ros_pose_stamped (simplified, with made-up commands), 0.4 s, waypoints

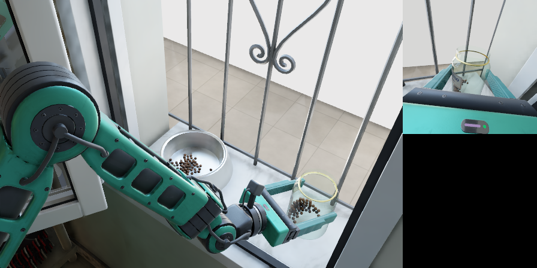R 979 -376 112, 87 -42 -25, -43 -90 1, 99. Camera 385 -485 840, 58 42 -69, 59 -80 1
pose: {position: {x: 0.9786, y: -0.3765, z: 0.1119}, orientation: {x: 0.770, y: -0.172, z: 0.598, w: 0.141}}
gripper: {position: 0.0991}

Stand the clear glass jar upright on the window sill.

pose: {position: {x: 0.9787, y: -0.3790, z: 0.0920}, orientation: {x: 0.768, y: -0.177, z: 0.599, w: 0.139}}
gripper: {position: 0.0888}
